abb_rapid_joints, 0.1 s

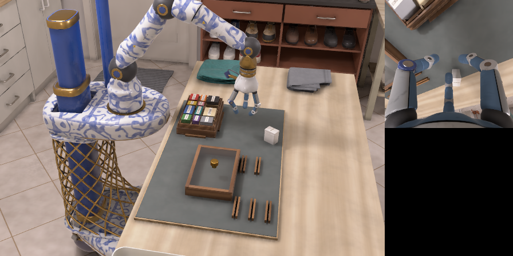R joints 10 29 4 90 -2 63 -34, 548 -60 121, -2 0 -100, 88 48 -2, 45, tips 0 -30 146, 26 15 146, -27 15 146. Torso joints 496. Base. Camera 641 -1584 1038, -16 82 -55, 98 19 0
MoveAbsJ [9.7,28.8,3.8,89.5,-2.4,62.7,-33.9], vmax, fine, tool0;
g_MoveTo 44.6;
Set_thumb [0.0,-30.3,146.4];
Set_index [25.9,15.2,146.1];
Set_middle [-26.5,15.2,146.0];
Set_torso [496.0];
Set_base [0.0,0.0,0.0];

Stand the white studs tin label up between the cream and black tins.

MoveAbsJ [10.3,39.1,3.5,72.2,-2.5,68.7,-35.1], vmax, fine, tool0;
Set_thumb [0.0,-30.4,146.4];
Set_index [25.9,15.3,146.0];
Set_middle [-26.6,15.4,146.0];
Set_base [0.0,-0.1,0.0];
